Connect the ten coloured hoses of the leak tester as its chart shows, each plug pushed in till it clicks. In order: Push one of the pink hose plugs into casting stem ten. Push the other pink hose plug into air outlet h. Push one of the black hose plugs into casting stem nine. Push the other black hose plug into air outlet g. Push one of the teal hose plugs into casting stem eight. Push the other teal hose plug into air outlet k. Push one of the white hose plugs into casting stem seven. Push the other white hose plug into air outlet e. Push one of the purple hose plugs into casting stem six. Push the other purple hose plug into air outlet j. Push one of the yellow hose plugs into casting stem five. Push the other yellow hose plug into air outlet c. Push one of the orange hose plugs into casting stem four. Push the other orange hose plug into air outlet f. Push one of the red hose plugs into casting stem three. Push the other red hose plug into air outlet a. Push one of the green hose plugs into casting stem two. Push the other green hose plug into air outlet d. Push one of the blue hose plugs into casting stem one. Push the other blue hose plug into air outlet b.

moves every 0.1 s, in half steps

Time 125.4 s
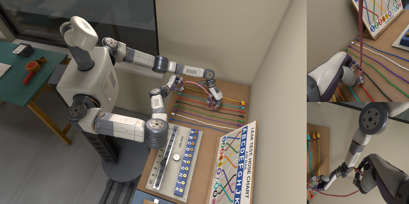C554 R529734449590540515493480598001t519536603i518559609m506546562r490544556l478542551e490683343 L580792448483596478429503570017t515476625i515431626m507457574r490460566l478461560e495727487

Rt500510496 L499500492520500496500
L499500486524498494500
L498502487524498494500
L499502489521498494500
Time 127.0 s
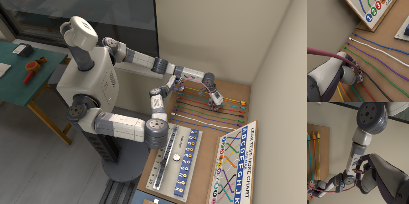C554 R529734449590540515493480598000t516537603i525557609m506546562r490544556l478542551e490683343 L580793445489599506428487568008t515470625i515437626m507457574r490460566l478461560e493729486

Lt500494500i501508500
Lt500495500i501507500
Lt500494499i501508499
Lt500494500i501508499
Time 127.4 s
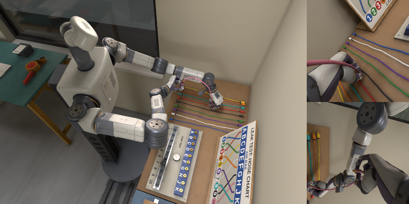C554 R529734449590540515493480598000t515537603i525557609m506546562r490544556l478542551e490683343 L580793445489599506428488568000t515464624i516445626m507457574r490460566l478461560e493729486

Lt500494500i500502500
hold
Rt504510496 Lt500494500
Lt500493500i500498500
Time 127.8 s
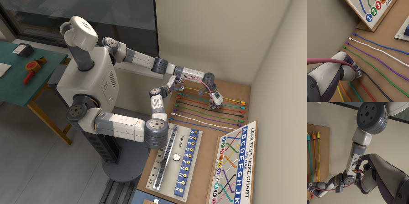C554 R529734449590540515493480598000t515537603i525557609m506546562r490544556l478542551e490683343 L580793445489599506428488568000t515459625i517448626m507457574r490460566l478461560e493729486

hold
Lt501496498i501505499
Lt501489496i502512496m500500498r500499498l501500498
Rt505510496i496488492 Lt501487495i502514495m500500497r500500497
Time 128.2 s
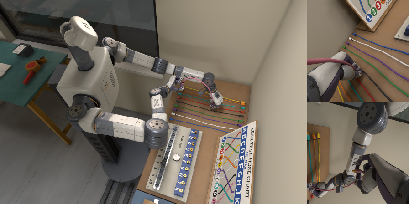C554 R529734449590540515493480598000t515537603i525557609m506546562r490544556l478542551e490683343 L580792445489599506428488568000t515458625i517448626m507456574r490460566l478461559e493729486

Lm500500497l501499497
Lm500500497r500500497
Rt505510495i493488492 Lt502488496m500500497r500500497l501499497
Lt502491497i502510496m500500497r500500497
